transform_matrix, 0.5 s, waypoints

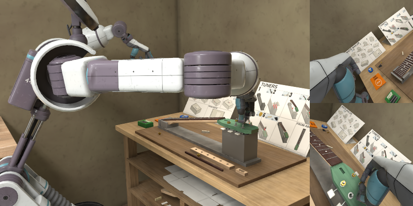R 767 -201 170, -1 0 -100, 83 56 -1, 0, tips 25 44 133, 27 71 136, 9 54 86. L 561 517 352, 1 0 -100, -100 0 -1, 42, tips 22 -16 147, 21 -101 148, 9 -55 93. Base. Camera -19 -1274 566, 33 92 -23, 94 -35 -4
right matrix: -0.564 0.826 -0.010 0.767 0.826 0.564 -0.001 -0.201 0.005 -0.009 -1.000 0.170; gripper: 0.000; thumb: 0.025 0.044 0.133; index: 0.027 0.071 0.136; middle: 0.009 0.054 0.086
left matrix: 0.001 -1.000 0.005 0.561 -1.000 -0.001 -0.003 0.517 0.003 -0.005 -1.000 0.352; gripper: 0.042; thumb: 0.022 -0.016 0.147; index: 0.021 -0.101 0.148; middle: 0.009 -0.055 0.093
base: 0.000 0.000 0.000

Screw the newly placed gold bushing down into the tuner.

right matrix: 0.145 0.989 -0.009 0.764 0.989 -0.145 -0.005 -0.202 -0.006 -0.008 -1.000 0.170; thumb: 0.025 0.050 0.131; index: 0.028 0.064 0.132; middle: 0.009 0.054 0.080
left matrix: -0.003 -1.000 0.008 0.562 -1.000 0.003 -0.001 0.517 0.001 -0.008 -1.000 0.351; gripper: 0.041; thumb: 0.021 -0.016 0.147; middle: 0.009 -0.055 0.092
